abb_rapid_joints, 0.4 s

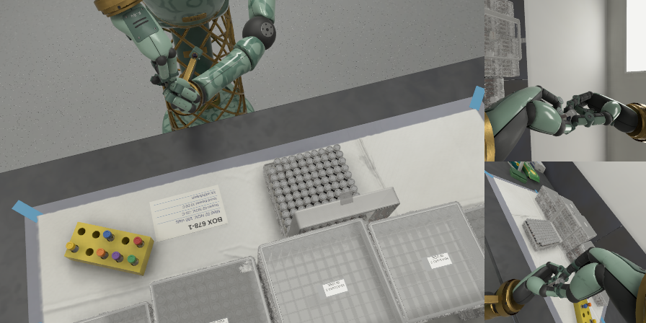R joints 140 20 69 59 -60 -77 18, 469 -91 192, 0 0 -100, 93 36 0, 0, tips 12 30 104, 14 48 104, 5 37 56. L joints 63 -12 112 55 -101 58 72, 482 -106 193, 4 -56 83, -88 -41 -24, 0, tips 14 -36 102, 15 -35 56, 5 -34 51. Torso joints 574. Camera 891 -72 705, -43 10 -90, 26 97 -2
T_ROB_R: MoveAbsJ [140.1,19.6,69.3,59.2,-59.7,-76.9,17.5], vmax, fine, tool0;
T_ROB_R: g_MoveTo 0.0;
T_ROB_R: Set_thumb [11.8,30.1,103.7];
T_ROB_R: Set_index [13.7,48.3,104.1];
T_ROB_R: Set_middle [5.3,36.7,55.5];
T_ROB_L: MoveAbsJ [62.6,-11.6,112.2,55.5,-101.2,58.3,72.4], vmax, fine, tool0;
T_ROB_L: g_MoveTo 0.0;
T_ROB_L: Set_thumb [14.0,-36.4,101.8];
T_ROB_L: Set_index [15.2,-34.7,56.0];
T_ROB_L: Set_middle [4.7,-33.9,50.8];
Set_torso [573.7];

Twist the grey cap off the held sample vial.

T_ROB_R: MoveAbsJ [136.3,19.9,73.4,52.8,-55.1,-79.1,0.8], vmax, fine, tool0;
T_ROB_R: Set_thumb [16.0,51.9,93.9];
T_ROB_R: Set_index [17.3,29.4,95.2];
T_ROB_R: Set_middle [5.3,37.7,52.6];
T_ROB_L: MoveAbsJ [62.4,-11.3,112.3,56.1,-101.1,58.3,72.1], vmax, fine, tool0;
T_ROB_L: Set_thumb [14.4,-57.5,92.4];
T_ROB_L: Set_index [14.2,-29.6,53.7];
T_ROB_L: Set_middle [5.5,-29.8,49.9];
